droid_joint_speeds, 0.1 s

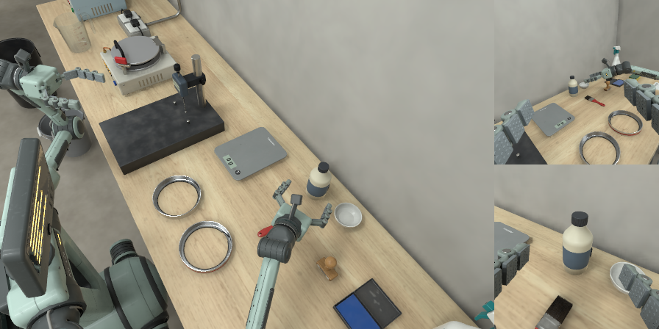R joints 83 55 -67 98 -111 40 28, 751 -178 1037, 82 45 -35, 43 -89 -13, 116. L joints 57 59 31 129 -73 89 30, 353 260 1269, 74 -67 -7, -66 -74 14, 116. Torso joints 285. Camera 345 -497 1823, 32 51 -80, 85 -53 0

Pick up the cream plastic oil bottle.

[0.22, -0.02, -0.45, -0.04, -0.18, -0.18, 0.05, 0.00, -0.02, -0.02, 0.02, 0.02, -0.01, 0.01, 0.00, 0.00, 0.007]
